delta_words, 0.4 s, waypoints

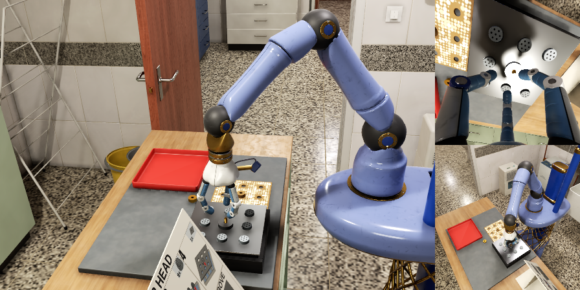R -21 720 978, -1 100 0, -36 -1 -93, 44, tips 0 -30 146, 27 15 146, -26 14 147. Base. Camera 841, -2 48 88, 100 5 0

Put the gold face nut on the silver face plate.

R left 47 up 7 away 90 ccw 30 open 5t500498500i502501500m497502500 B500500500
